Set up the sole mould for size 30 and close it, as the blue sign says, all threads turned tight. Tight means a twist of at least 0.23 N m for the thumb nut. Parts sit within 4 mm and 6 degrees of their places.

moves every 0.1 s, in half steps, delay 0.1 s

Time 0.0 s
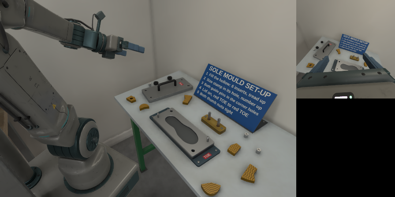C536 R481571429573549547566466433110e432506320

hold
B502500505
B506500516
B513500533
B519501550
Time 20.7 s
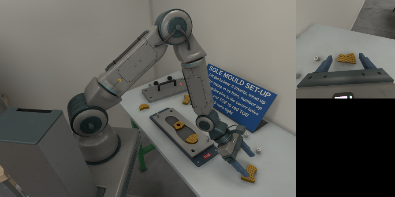C536 R583663359564565459446500416087e515543400

hold
hold
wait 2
R505518496500498500500
R508536493
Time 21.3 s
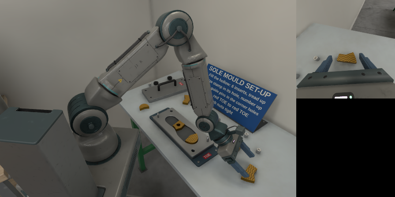C536 R583664359564565459446501416087e515544400

R510542492
R508532497
R501518497
hold
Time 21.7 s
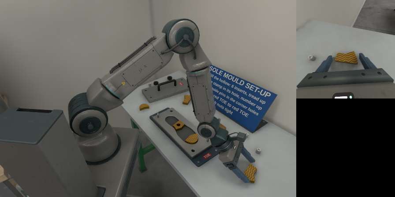C536 R585671358565565460447501415087e520550398

hold
R501498502500500500481
hold
hold
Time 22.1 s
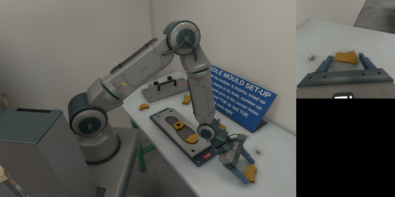C536 R585672358565565460447501415081e521551398

hold
hold
R500500500500500500493
R500500500500500500504
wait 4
R498478501
R496454499501504502500
R485432499501516502500
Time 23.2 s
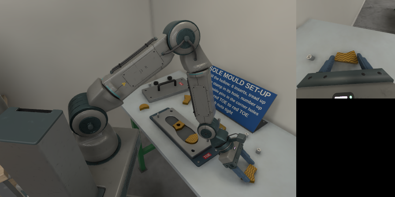C536 R585671358564565460447500415073e520550398

R473428501501528502500
R469446507501532504500
R470466507504532505500
R475480507506532504500e464508564
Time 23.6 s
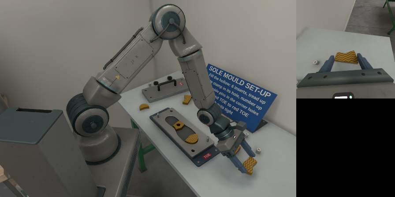C536 R580658358555567451433500425073e509541408

R476486509505530502500e483492512
R473490508506530504500
R469492503508532505500
R466496506511536507500
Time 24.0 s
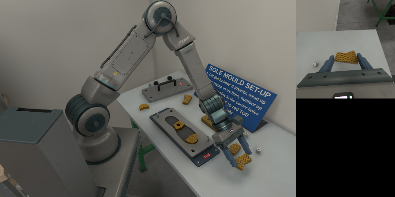C536 R574655360541571443418500442073e505539412

R464498511511536507500
R466498512510536505500
R468500512510536503500
R468500512511536502500
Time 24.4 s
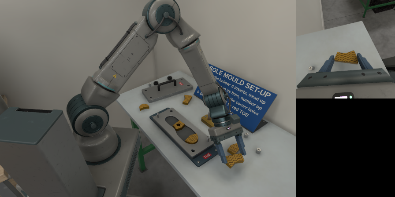C536 R567655361522577440406500465073e506535402

R468500512513536502500
R468500512511536502500
R471500513511536502500
R471500515511538500500
